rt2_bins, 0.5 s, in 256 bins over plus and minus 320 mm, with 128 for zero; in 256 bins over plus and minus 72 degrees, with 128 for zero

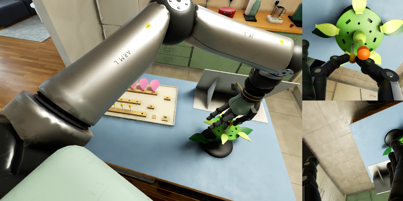R 464 -377 481, 0 0 -100, 0 100 0, 126, tips 0 -75 145, 23 74 147, 0 74 147, -23 74 147. L 568 -41 223, -1 0 -100, 55 -83 -1, 8, tips 0 14 144, 23 -82 144, 0 -12 146, -23 -89 140. Base. Head 34 48. Camera 121 41 716, 56 37 -74, 55 -83 0

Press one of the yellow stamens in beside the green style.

0 128 128 128 128 128 128 0 128 128 128 128 128 128 128 128 128 128 128 128 128 128 126 128 128 128 255 128 127 128 128 128 128 128 128 128 128 128 128 128 128 128 128 128
